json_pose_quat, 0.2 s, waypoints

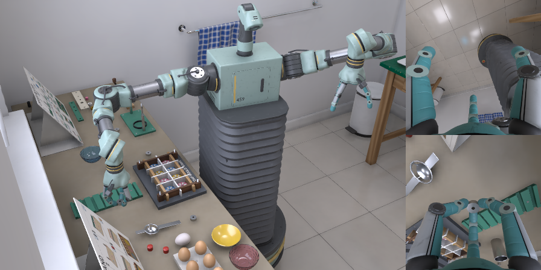R 355 -604 93, 0 -1 -100, -81 -58 0, 19, tips 0 -19 146, 16 9 146, -14 8 146. L 357 288 355, 0 0 -100, 34 -94 0, 142, tips 0 82 147, 71 -41 147, -71 -41 147. Base. Camera 1590 -662 1200, -79 24 -56, 30 95 -1
{"right": {"position": [0.355, -0.604, 0.093], "rotation": [0.002, 0.889, -0.458, 0.002], "gripper": 0.019, "thumb": [0.000, -0.019, 0.146], "index": [0.016, 0.009, 0.146], "middle": [-0.014, 0.008, 0.146]}, "left": {"position": [0.357, 0.288, 0.355], "rotation": [0.001, -0.985, -0.173, 0.001], "gripper": 0.142, "thumb": [0.000, 0.082, 0.147], "index": [0.071, -0.041, 0.147], "middle": [-0.071, -0.041, 0.147]}, "base": [0.000, 0.000, 0.000]}

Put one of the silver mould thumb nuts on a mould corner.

{"right": {"position": [0.336, -0.570, 0.094], "rotation": [0.000, 0.983, -0.183, 0.001], "gripper": 0.005, "thumb": [0.000, -0.012, 0.143], "index": [0.006, 0.004, 0.141], "middle": [-0.004, 0.003, 0.141]}}
